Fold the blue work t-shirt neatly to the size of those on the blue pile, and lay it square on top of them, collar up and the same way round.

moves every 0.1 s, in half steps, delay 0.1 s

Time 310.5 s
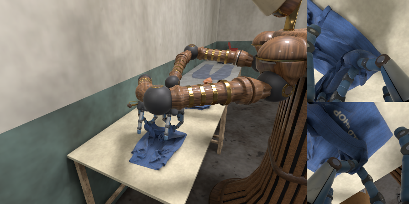C523 R518641474500600500590500456000t500488677i615500677m500508674r384500677e562543563 L479641493500600501410500544001t500512675i616500677m500491672r384500677e500559389

R478504449 L478506449
R478506449e478514447 L478506449e505502464
R478506449e480512447 L478506449e506498466
R478506449e482516446 L478506449
R478508451e484518448 L478508449
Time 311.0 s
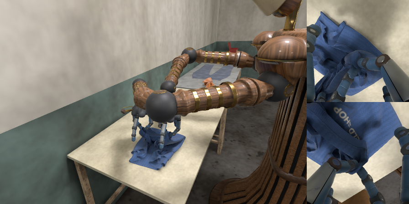C523 R511643459501600500590499456000t500488677i615500677m500508674r384500677e556546548 L472643478500600500410500544001t500512675i616500677m500491672r384500677e503559378

R478510451e486518448 L476508450
R478510449 L478510451
R478510449 L478510451
R480512451 L478512449
R481514453e491520441 L478514451
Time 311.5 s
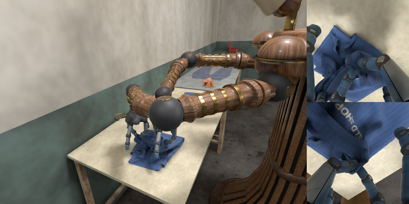C523 R504646445501600500590499456000t500488677i615500677m500508674r384500677e552552533 L465646464500600500410500544001t500512675i616500677m500491672r384500677e506562368

R481516455e493520442 L481516455
R484514460e494522448 L484514460
R486512468e498518456 L485512466
R488510472 L489510474
R494510477 L492508477
